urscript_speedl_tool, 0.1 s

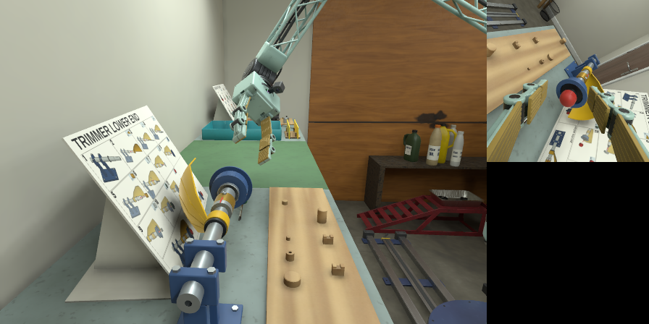R 20 165 712, -9 45 -89, -67 -69 -28, 76. Base. Camera 347, 0 28 96, 100 1 0

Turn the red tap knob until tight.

halt
